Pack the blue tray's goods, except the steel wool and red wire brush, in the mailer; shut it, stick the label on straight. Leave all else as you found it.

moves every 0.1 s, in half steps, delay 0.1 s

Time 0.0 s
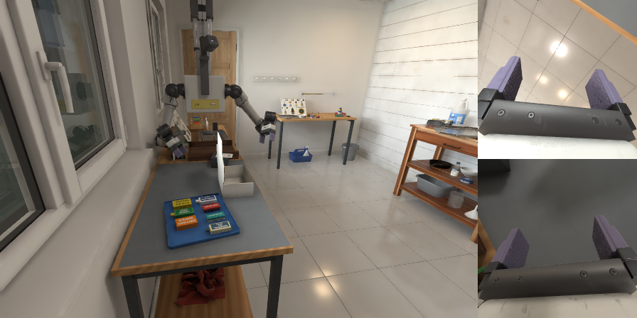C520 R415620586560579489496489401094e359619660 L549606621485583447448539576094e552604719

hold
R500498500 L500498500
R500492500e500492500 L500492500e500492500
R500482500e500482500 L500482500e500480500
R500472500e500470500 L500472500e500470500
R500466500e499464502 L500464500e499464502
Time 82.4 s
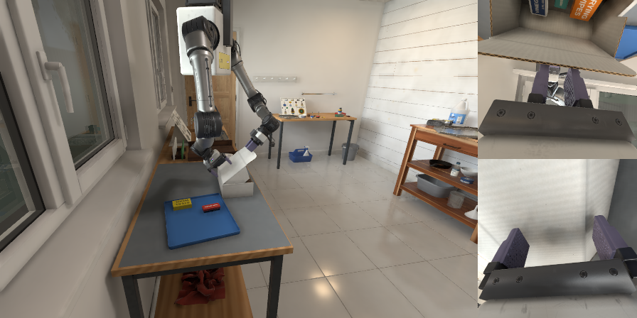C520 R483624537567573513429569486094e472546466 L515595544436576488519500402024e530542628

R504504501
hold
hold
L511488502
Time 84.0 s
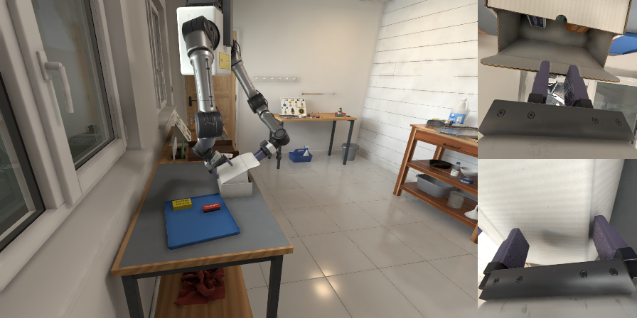C520 R483625537566574513427567485094e473546466 L526610546423562485519500402024e530543618

R515500503501500498500 L465558495503500488500
R515500503500500500500 L463550494503500485500
R513500502500500500500 L470540494504500481500
R513500502500500500500 L472530495504500481500
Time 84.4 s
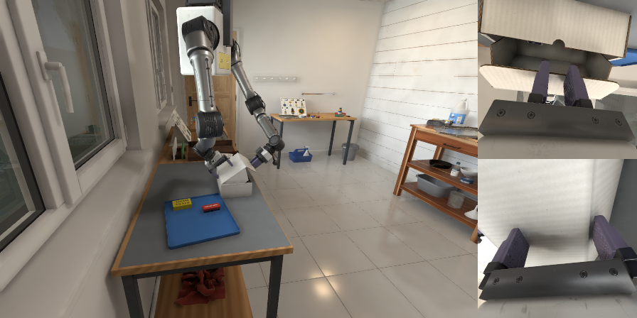C520 R484626537564576513426565485094e473546466 L521620545429569486520500402024e526545615

R509500501500500500500 L472522495502500482500
R509500501501500503500 L472518495503500488500
R509500501 L472516495
L478510497
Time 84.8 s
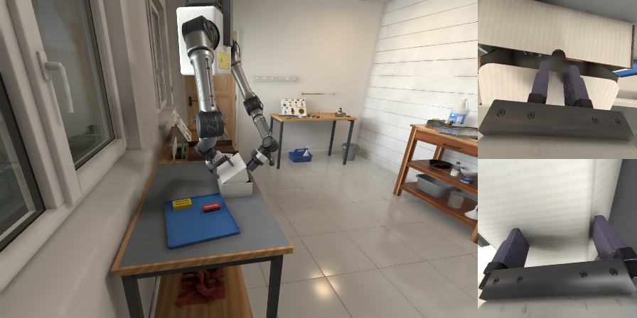C520 R485626538562578513424563485094e474545466 L516625544437576488520500402024e523546615

hold
hold
hold
R509504501498500511500 L500504500
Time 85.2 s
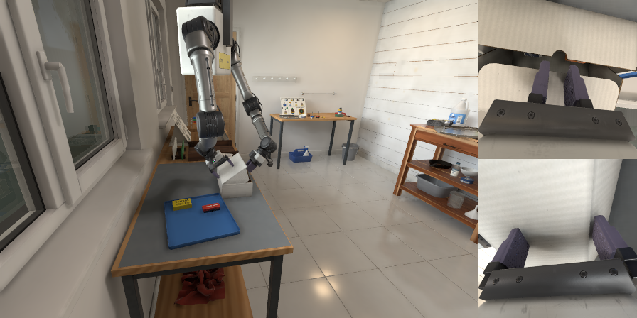C520 R485626538562578513424563485094e474545466 L515625544437576488520500402024e522547615

R511508502495500521500 L503510499
R513510502495500528500 L506512499
R512510503495500528500 L506512499
R511510502495500528500 L504512501
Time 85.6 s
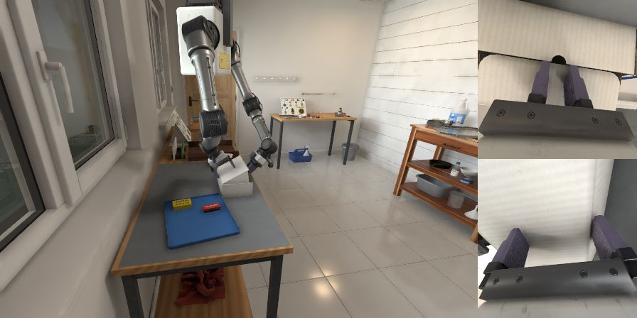C520 R486627538549587510415550483094e477545465 L516627544437576488520500402024e522547614

R511510502495500525500e534494507 L506508502
R509514501496500519500 L521488505
R507520500498500511500 L537464506
R504526501 L543434508e542482538
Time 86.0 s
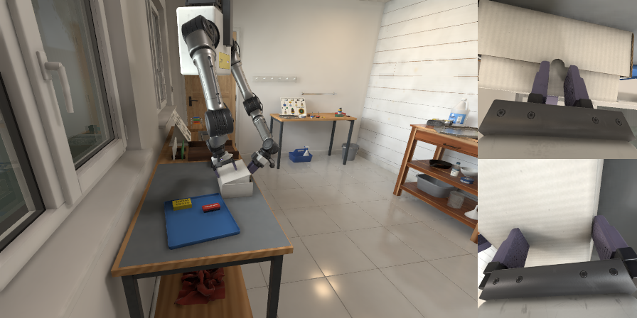C520 R487629538535594507408535482094e483543466 L519627544437576488519500402024e523546613

R504528501 L536420508
R503524499 L521442505
R503520499 L506476502
R503516499
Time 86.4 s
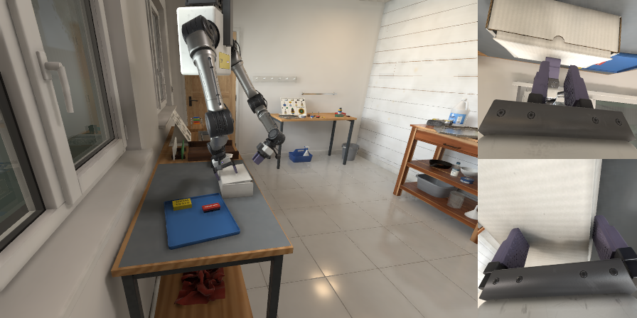C520 R487633538534594507408535481094e483544468 L525614546437577488520500402024e530543620

R501508498
R497484498
R492454497
R489422498e508480467
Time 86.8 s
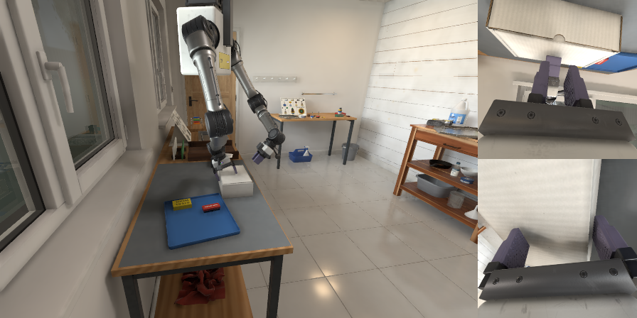C520 R487632538534594507408535481094e482545468 L525614546437577488520500402024e530543621

R492410497e512478465
R498438499
R498476499
hold
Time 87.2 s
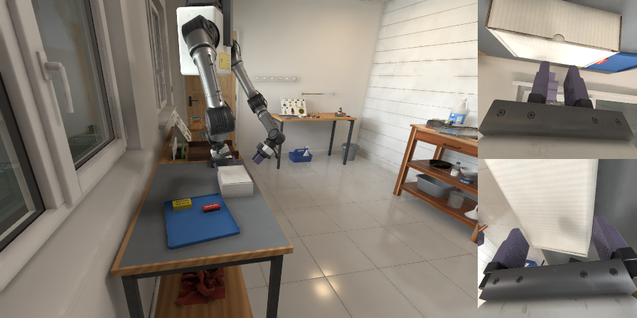C520 R486618537534594507408535481094e484541461 L525614545437577488520500402024e530543621

hold
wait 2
R481484478498500489500 L493488524511492502500
R464470451496500478500 L486480549524482504500
R445474431494500474500 L480490569532476507500
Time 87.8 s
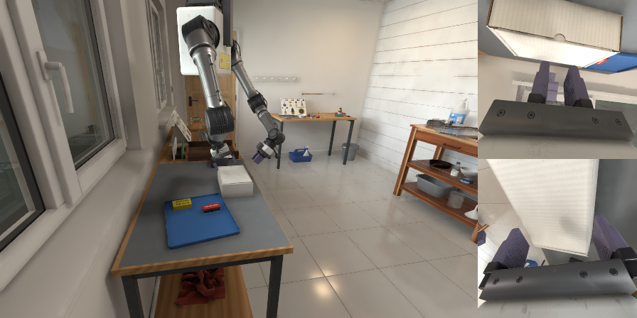C520 R485617536537593506409537481094e482541460 L525613547437577488521503402024e530543622

R442490426495500472500 L477504572530478509500
R439498422495502472500e420480457 L480512576530478509500
R438500421493500471500 L478514575532478507500
R439500419493500471500 L479514573532478507500
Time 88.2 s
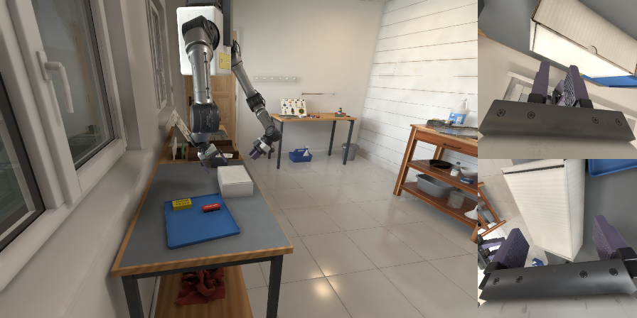C520 R473613521554584503418553480094e469537450 L520613562434575495536525410024e528543635

R445504421496500471500e427478472 L481514574530478506500
R456512426495500472500 L480514576530476506500
R469520435494500474500 L477514576532478507500
R490514462495500482500 L480514576532478507500
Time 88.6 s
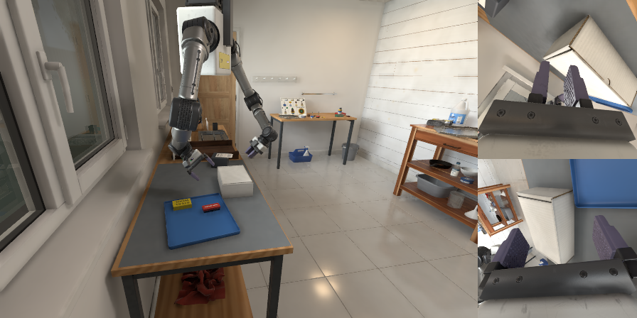C520 R461614504570571500431568477094e455532444 L516616577431573499549546426024e524542645

R497506486 L482514572530478506500
L478514575529478508500
L478514575530478509500
L479514573532478507500
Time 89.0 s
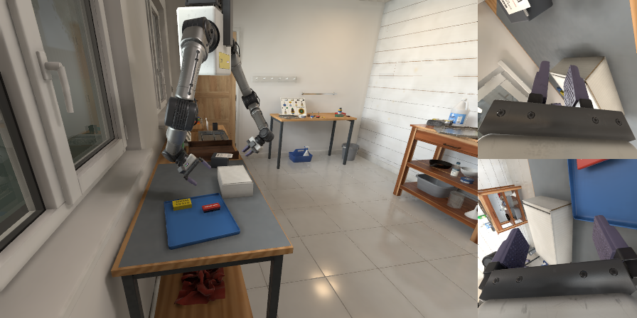C520 R460616499576565498436573476094e452532445 L511619593427568504556563446024e520541654

L479514573530478506500
L479516573530476506500
L475518572532476507500
L467522562532478507500
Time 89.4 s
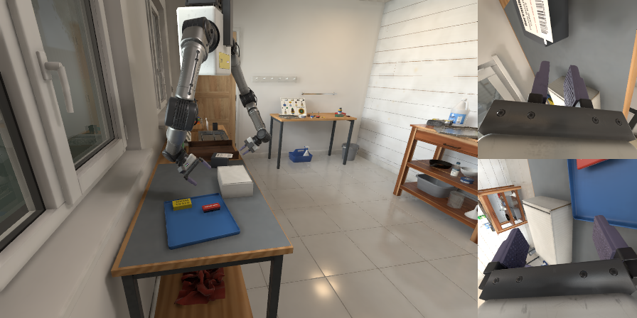C520 R460616500575566498436573476094e452532445 L507622609423563506560575472024e516539662

L462526549527480506500
L474518528517488504500
L490506510
L502500501503500499500
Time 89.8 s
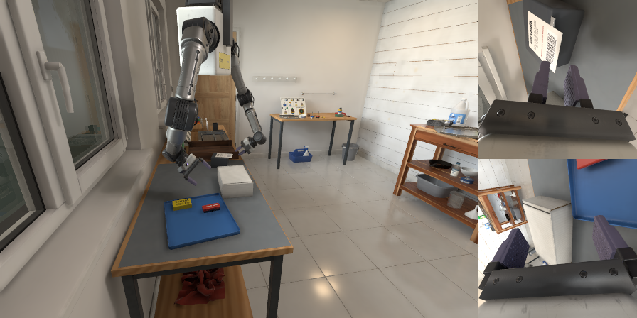C520 R460616500575566498436573476094e452532445 L500626619419559506558581495024e512539666

hold
R500500500 L498500499500500500500
hold
hold
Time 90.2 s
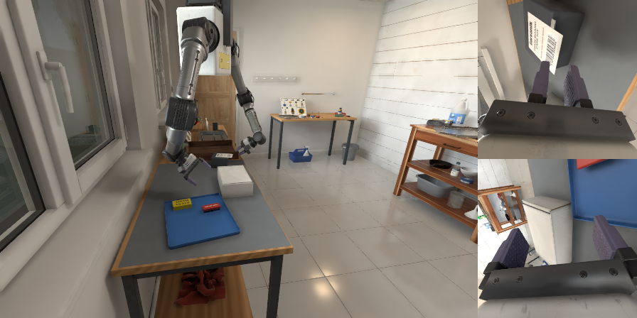C520 R460616500575566498436573476094e452532445 L500626619419559507558581495024e512539666

R501500498 L501500498
hold
hold
hold
L469516503
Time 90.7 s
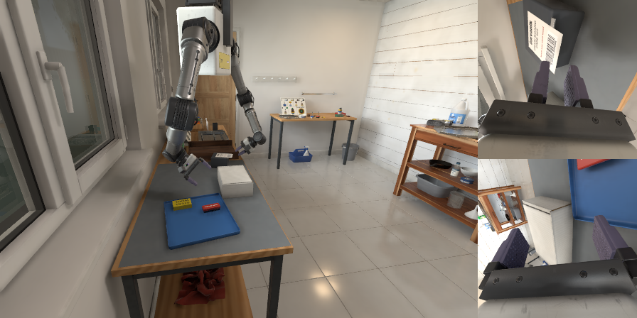C520 R460616499575566498436573476094e452532445 L500626619419559507558581495024e512539666

L438530506e477510499
L435530506500498500500
L461520504
L486510503
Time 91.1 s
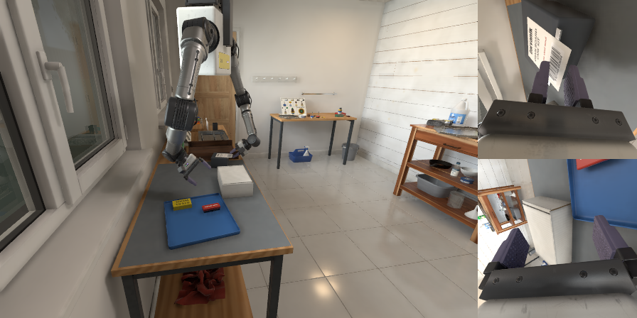C520 R460616499575566498436573476094e452532445 L490631620419559506559581496024e508541665

hold
L500500500
hold
L500500500500500500476
hold
L500500500
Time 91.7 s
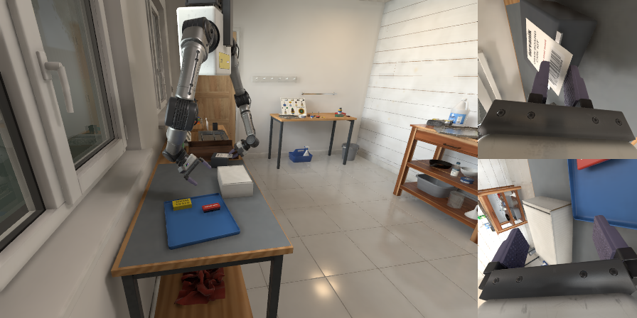C520 R460616499575566498436573476094e452532445 L488632620419559506559581496024e507541665

hold
hold
hold
hold
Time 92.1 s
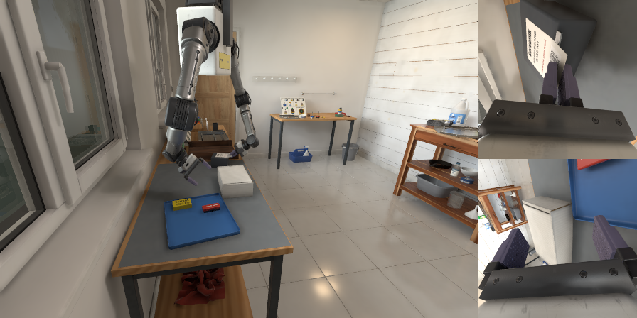C520 R460616499575566498436573476094e452532445 L489632620419559506559581496006e507541665

hold
L500500500
L500482500
L500456500
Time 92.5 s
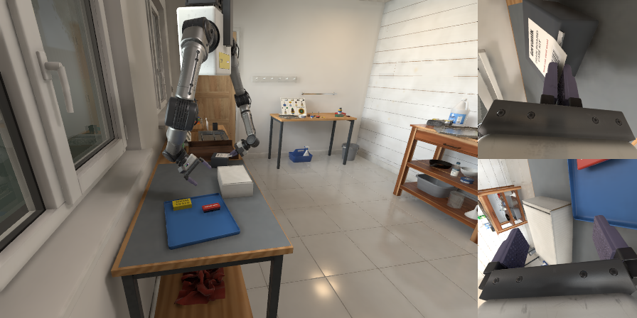C520 R460616499575566498436573476094e452532445 L489631620419558506558582496005e507541665

L503426499499498497500
L510400492499496497500
L509404470499494497500
L504422437500492500500
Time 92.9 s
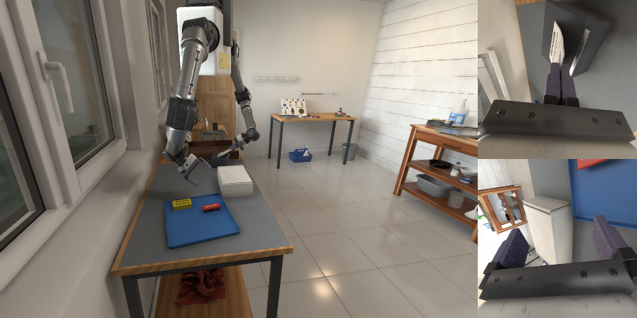C520 R461616499576566498436573476094e452532445 L489617619419559505559581497000e508535675

L508454406500490500500
L513480390500490500500
L512496384500490500500
L510500386500490500500
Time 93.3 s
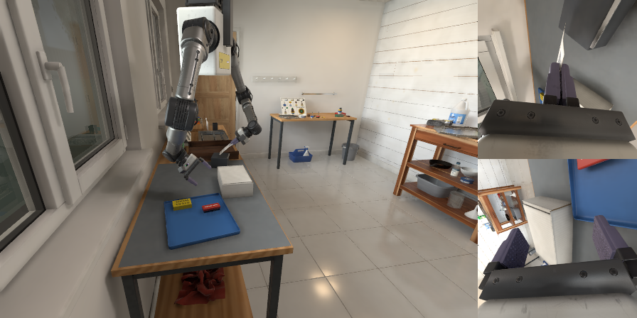C520 R460616499575566498436573476094e452532445 L491606603420560500560580500000e510537671

L512500384498490499500
L513500385499490497500
L512500384499490497500
L512500387501490498500
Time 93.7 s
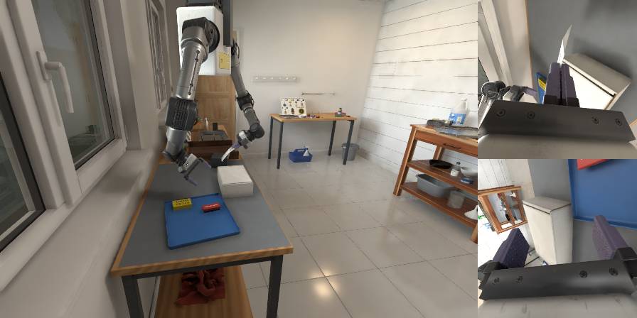C520 R460616499575566498436573476094e452532445 L493606579420560494560580504000e512545654

L512500387500488500500
L512500387498488499500
L513500385499490497500
L513500393499492497500
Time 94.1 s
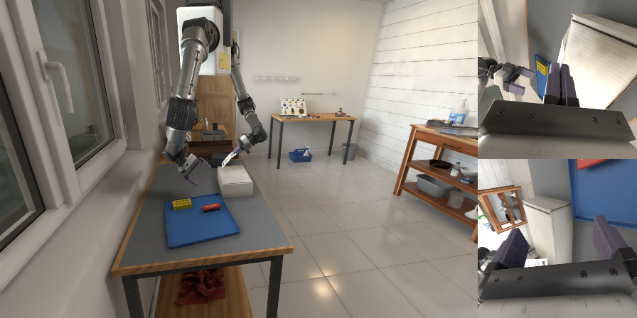C520 R460616499575566498436573476094e452532445 L496606555421561488560580509000e513550634

L506500431499494497500
L501500477
hold
hold
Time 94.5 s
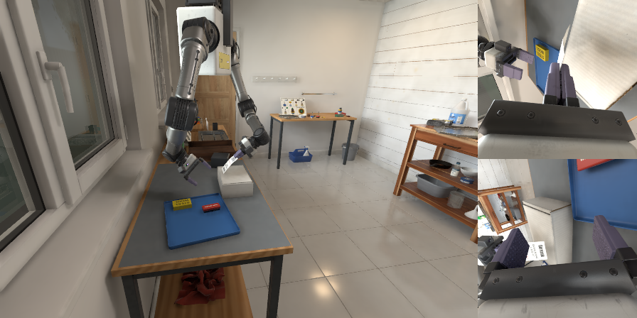C520 R460616499575566498436573476094e452532444 L497606540423562485561579512000e514550621

hold
hold
hold
hold
hold
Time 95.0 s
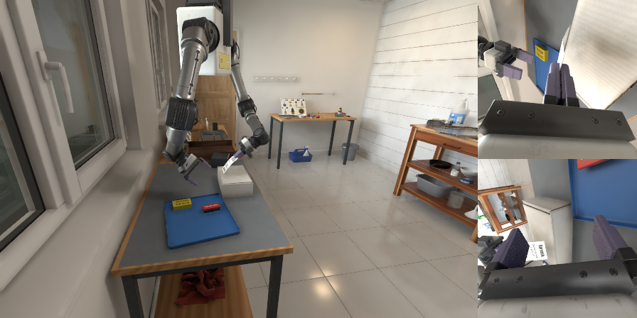C520 R460616499575566498436573476094e452532445 L498606540423562485561579512000e514550622

L502520501
L503540502
L515546503
L528540505
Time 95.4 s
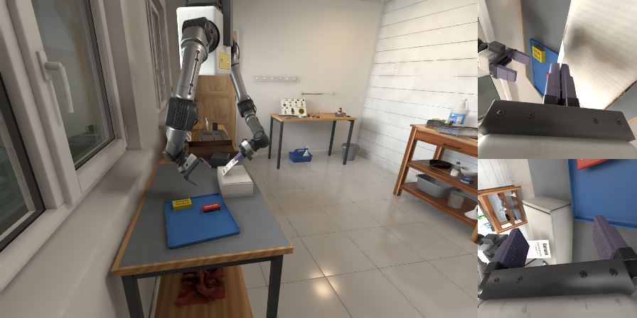C520 R460616499575566498436573476094e452532445 L498612540423562485561579512000e513551620

L533540505500500500500
L525542505
L518540502
L513538502
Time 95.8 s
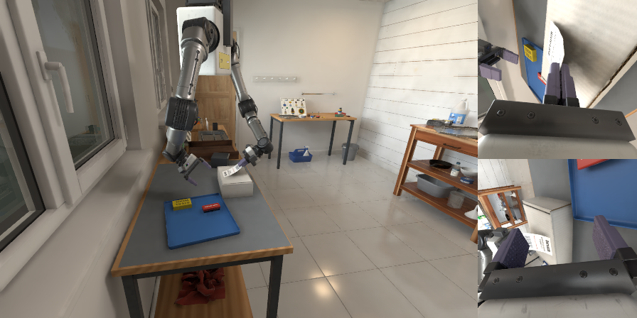C520 R460616499575566498436573476094e452532445 L504620541422561485560579512000e515550615

L509532501
L502526501
L500514500
hold
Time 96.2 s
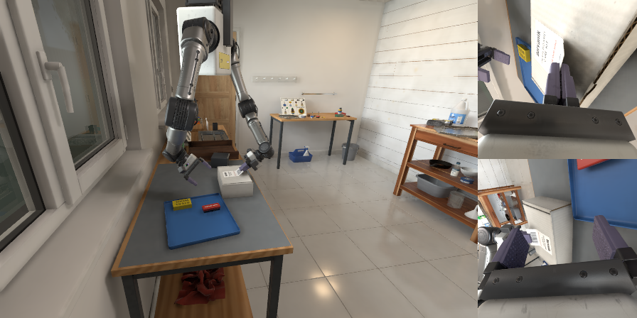C520 R460616499575566498436573476094e452532445 L505626542423561485560579512000e515549609

hold
L500502500500500500512
hold
hold
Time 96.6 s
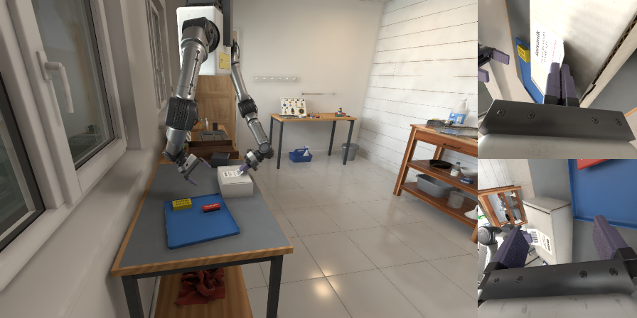C520 R460616499575566498436573476094e452532445 L505626542422561485560579512000e514549609

hold
hold
hold
L502500501
L521498505
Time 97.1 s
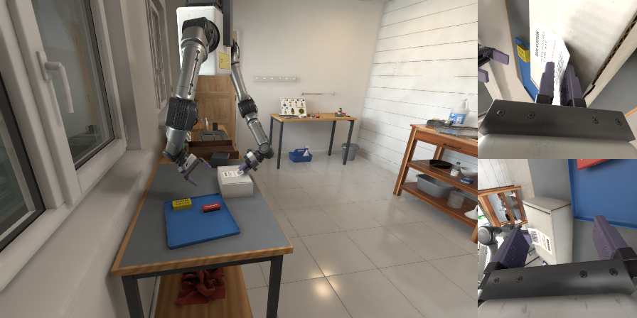C520 R460616499575566498436573476094e452532445 L505627542423561485560579512012e514549608

L540494508501500496500
L535488505504500483500e524494526
L511486502506500470500e514500546
L489488498506500463500
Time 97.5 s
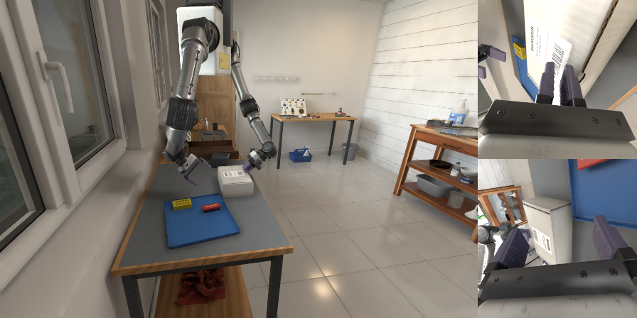C520 R461616499576566498436573476094e452532444 L511626543426565485564576513012e518548610

L484490499507500461500
L485496497507500461500
L485504497507498461500
L486510495507498461500
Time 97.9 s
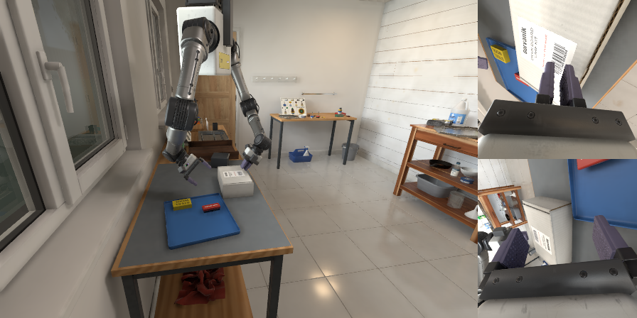C520 R460616499575566498436573476094e452532445 L509624543446584490582555516012e517549619

L488512497508500460500
L488514497508502460500
L487514498507500461500
L489518498505500467500
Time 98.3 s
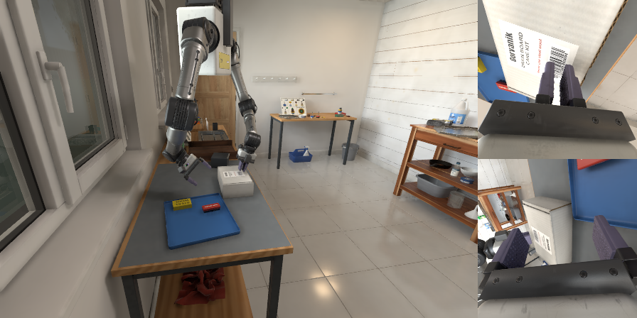C520 R460616499575566498436573476094e452532445 L506626542473596495594528519012e515550619

L496520499504500473500
L500522500504500483500
L499522502503500492500
L500514500502500487500
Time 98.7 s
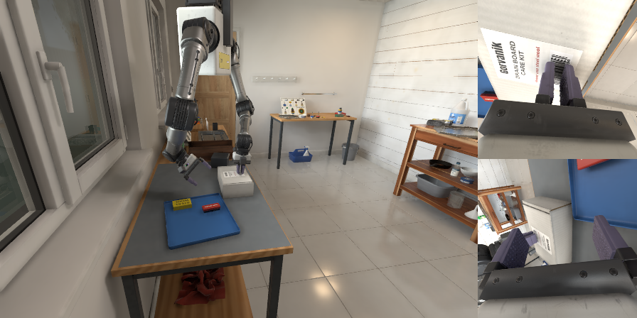C520 R460616499575566498436573476094e452532445 L504630542492600498598508520012e511551617

L500504500504500481500
L496490499503500485500
L489480498501500496500
L463484494498500511500
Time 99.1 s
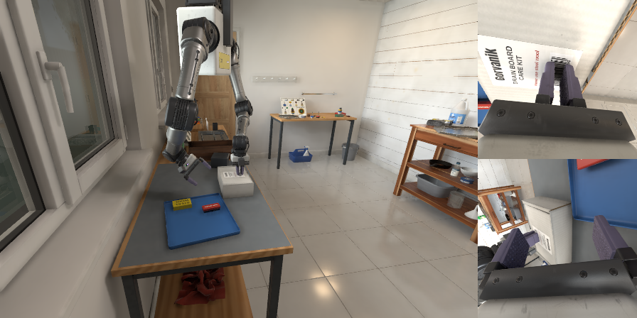C520 R460616499575566498436573476094e452532445 L504631541502600500598498520012e509552616

L442496489496500519500
L454510490498500518500
L483520496499500504500
L502516501502500489500
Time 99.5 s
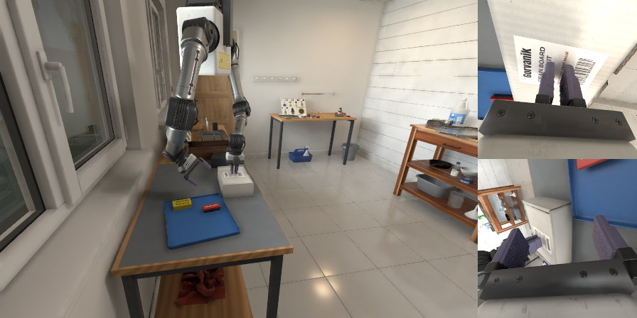C520 R460616499575566498436573476094e452532445 L495629540493600498598508520012e506553616

L497504501504500481500
L494490501503500485500e499500497
L488480499501500496500
L468484493498500511500
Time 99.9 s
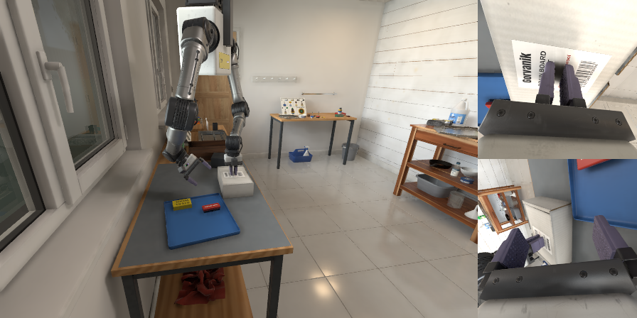C520 R460616499575566498436573476094e453532445 L495630540502600500598498520012e504553614

L447496488496500519500
R498500499 L457510492497500515500
L484520499
L500516500502500489500
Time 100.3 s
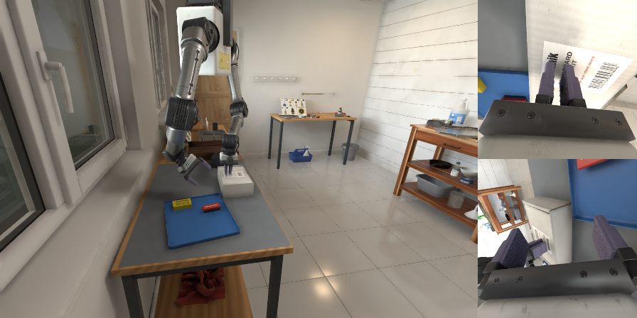C520 R460616499575566498436573476094e452532445 L487629538493600498598507520012e502554614

L501506498504500481500
L499504497503500485500
hold
L501504498499500497500
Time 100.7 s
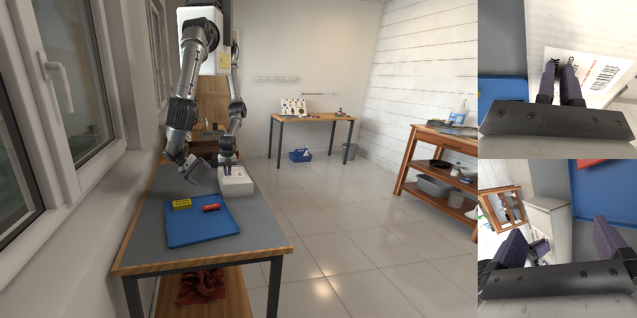C520 R460616499575566498436573476094e452532445 L487631538501600500598499520012e500554612

hold
hold
L501472498499500509538
L502440501496500519500
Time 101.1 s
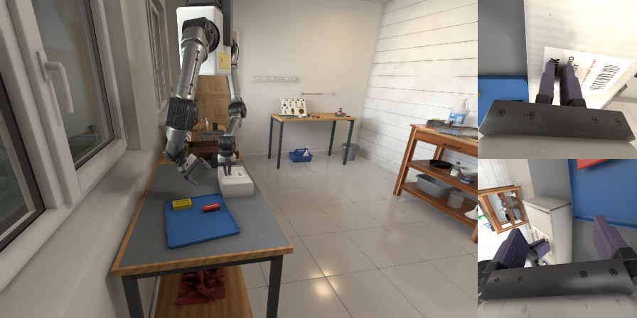C520 R460616499575566498436573476094e452532445 L487631538502600500598498520012e500554612

L515414517494500530500e544492552
L524408539493500534500
L529404554492502536500
L525414556492502536500
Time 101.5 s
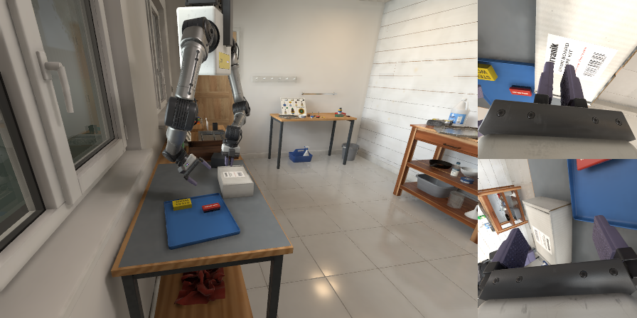C520 R460616499575566498436573476094e452532444 L489615542484599497597517520019e507552622

L516444537496500524500
L507478515
L497498501501500503500
hold
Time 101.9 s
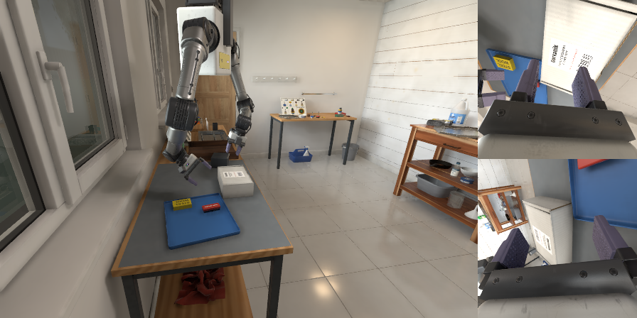C520 R460616499575566498436573476094e452532445 L493603549468594493593533518050e512550633

hold
hold
hold
hold
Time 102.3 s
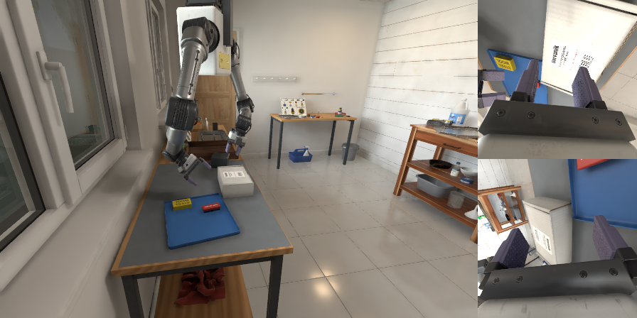C520 R460616499575566498436573476094e452532445 L493603549467594493592534518050e512550633

hold
hold
hold
hold
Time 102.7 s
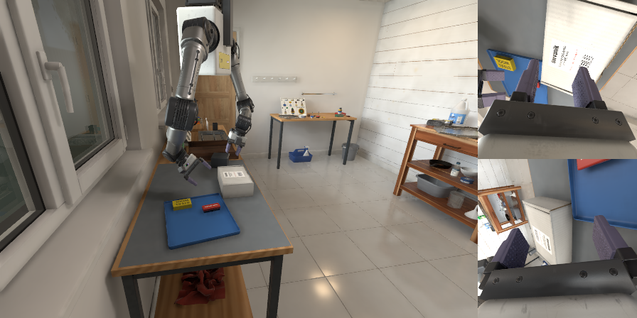C520 R460616499575566498436573476094e452532445 L493603549467594493592534518050e512550633

hold
hold
hold
hold
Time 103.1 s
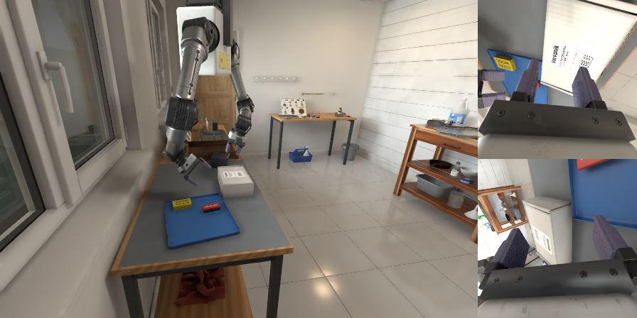C520 R460616499575566498436573476094e452532445 L493603549467594493592534518050e512550633

done
